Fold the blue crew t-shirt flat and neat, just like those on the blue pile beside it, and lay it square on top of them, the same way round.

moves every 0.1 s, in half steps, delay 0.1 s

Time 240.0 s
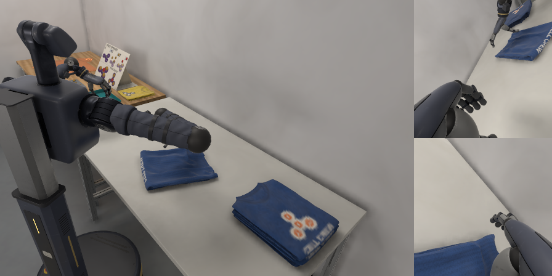C531 R466687553502600505544495590096t515464606i521630607m504630609r488631605l469625583e497628460 L359660615521598502403521513052t515486624i521419625m504420625r488419622l473417609e274657576

R476478534502472499500
R475476535502474499500
R476476532502474499500
R476476532502474499500
R476476534502474499500
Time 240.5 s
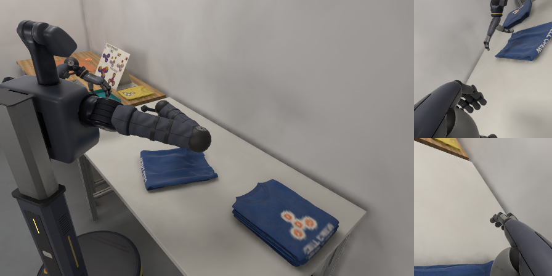C531 R459680562502600506519494598096t515464606i521630607m504630609r488631605l469625583e497631466 L359660615521598502403521513052t515486624i521419625m504420625r488419622l473417609e274657576

R471480532503472501500
R466486530503470501500
R464488528503470501500e499508532
R463488527501470502500
R463488527503470501500
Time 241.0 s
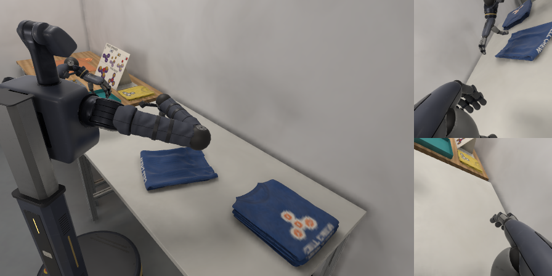C531 R450676571499600508492492599096t515464606i521630607m504630609r488631605l469625583e497635474 L359660615521598502403521513052t515486624i521419625m504420625r488419622l473417609e274657576

R463490527502470499500
R463488527502470499500
R461488527503470501500
R461488527501470502500
R463488527501470502500
